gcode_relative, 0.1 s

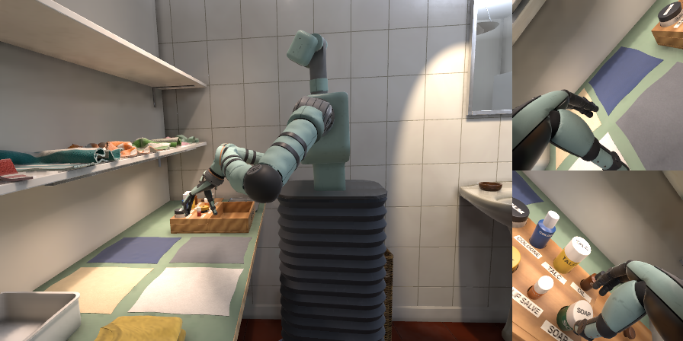R 540 -264 151, 0 1 -100, 100 4 0, 49, tips 13 9 105, 18 70 106, 3 70 105. L 395 232 165, 0 0 -100, -100 -10 0, 80, tips 13 6 104, 18 -86 105, 3 -87 105. Base. Camera 14 1196 438, 19 -97 -14, -98 -19 -4

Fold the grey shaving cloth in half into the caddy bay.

T1 G91 G1 X-8.2 Y16.0 Z1.0 A0.0 B0.0 C0.0 S48.0
T1 M100 (index) 0.0 -1.7 0.1
T1 M100 (middle) 0.0 -1.2 0.0
T2 G91 G1 X-0.5 Y-0.3 Z-6.4 A-0.1 B-0.6 C-0.5 S69.8
T2 M100 (thumb) 0.0 9.5 -2.1
T2 M100 (index) 0.0 -5.2 -1.2
T2 M100 (middle) 0.0 -2.9 0.0
